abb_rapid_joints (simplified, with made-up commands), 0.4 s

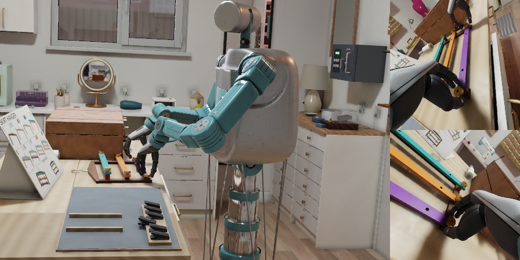R joints 3 39 -17 116 16 -69 36, 423 -297 38, 0 -1 -100, 100 -8 0, 33, tips 15 23 124, 24 71 125, 6 71 125. L joints 45 29 -75 107 32 -57 26, 394 20 37, 0 1 -100, -65 76 1, 34, tips 15 -23 124, 23 -72 125, 6 -71 125. Torso joints 410. Base. Camera 559 2048 530, -16 -97 -15, -99 16 5
T_ROB_R: MoveAbsJ [2.9,38.7,-17.3,115.8,15.6,-69.1,35.7], v10, fine, tool0;
T_ROB_R: g_MoveTo 33.5;
T_ROB_R: Set_thumb [14.6,22.5,124.4];
T_ROB_R: Set_index [24.1,70.7,125.3];
T_ROB_R: Set_middle [6.1,71.3,125.2];
T_ROB_L: MoveAbsJ [45.0,29.5,-75.1,106.9,32.2,-57.3,26.1], v10, fine, tool0;
T_ROB_L: g_MoveTo 33.7;
T_ROB_L: Set_thumb [14.6,-23.0,123.8];
T_ROB_L: Set_index [23.4,-71.8,125.1];
T_ROB_L: Set_middle [6.3,-71.5,125.0];
Set_torso [410.2];
Set_base [0.0,0.0,0.0];

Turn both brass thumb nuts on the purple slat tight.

T_ROB_R: MoveAbsJ [15.0,56.2,-30.1,102.8,65.9,-48.8,-19.7], v200, fine, tool0;
T_ROB_R: g_MoveTo 34.5;
T_ROB_R: Set_thumb [14.7,22.2,124.4];
T_ROB_R: Set_index [24.1,71.0,125.3];
T_ROB_L: MoveAbsJ [31.2,13.8,-66.6,106.4,-3.6,-91.7,68.7], v200, fine, tool0;
T_ROB_L: g_MoveTo 34.6;
T_ROB_L: Set_thumb [14.6,-22.4,123.8];
T_ROB_L: Set_index [24.0,-71.5,125.0];
T_ROB_L: Set_middle [6.3,-71.9,125.2];
Set_base [0.0,0.2,0.0];
